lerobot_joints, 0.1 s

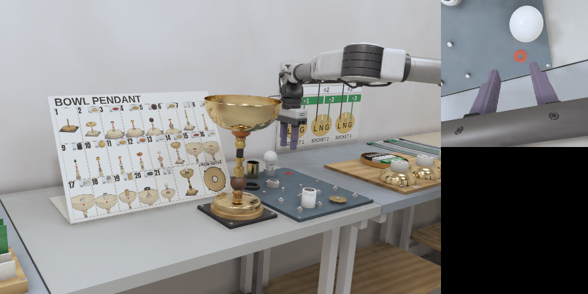R joints -62 95 100 87 84 80 -109, 776 192 105, -1 -1 -100, 100 -6 0, 40. Torso joints 650. Base. Camera -248 1183 425, 80 -56 -23, -57 -82 4
{"j1.pos": -62.4, "j2.pos": 95.1, "j3.pos": 100.2, "j4.pos": 86.6, "j5.pos": 83.5, "j6.pos": 80.2, "j7.pos": -109.5, "grip.pos": 36, "t1.pos": 650.3, "forward.pos": 0.0, "left.pos": 0.0, "turn_left.pos": 0.0}

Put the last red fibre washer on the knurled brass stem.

{"j1.pos": -60.2, "j2.pos": 92.0, "j3.pos": 103.0, "j4.pos": 85.1, "j5.pos": 86.0, "j6.pos": 77.2, "j7.pos": -113.6, "grip.pos": 36, "t1.pos": 650.3, "forward.pos": 0.0, "left.pos": 0.1, "turn_left.pos": 0.0}
